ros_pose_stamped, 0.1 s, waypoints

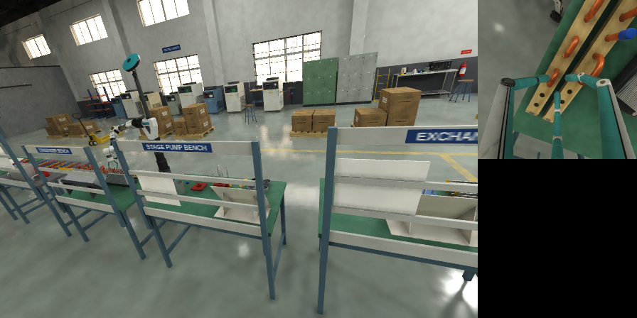R 391 -480 25, 0 1 -100, 100 -1 0, 38, tips 0 -26 200, 22 13 200, -22 13 200. Base. Camera 2020 2133 1079, -83 -37 -41, -35 93 -13
pose: {position: {x: 0.3907, y: -0.4799, z: 0.0255}, orientation: {x: -0.709, y: -0.705, z: -0.002, w: 0.002}}
gripper: {position: 0.0383}
thumb: {thumb_x: 0.0000, thumb_y: -0.0257, thumb_z: 0.1997}
index: {index_x: 0.0220, index_y: 0.0126, index_z: 0.1997}
middle: {middle_x: -0.0222, middle_y: 0.0128, middle_z: 0.1997}
base: {forward: 0.0000, left: 0.0000, turn_left: 0.000}

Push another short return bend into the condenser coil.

pose: {position: {x: 0.3906, y: -0.4803, z: 0.0229}, orientation: {x: -0.710, y: -0.705, z: -0.002, w: 0.002}}
gripper: {position: 0.0379}
thumb: {thumb_x: 0.0000, thumb_y: -0.0253, thumb_z: 0.1997}
index: {index_x: 0.0215, index_y: 0.0126, index_z: 0.1996}
middle: {middle_x: -0.0214, middle_y: 0.0124, middle_z: 0.1996}
base: {forward: 0.0004, left: -0.0002, turn_left: 0.001}
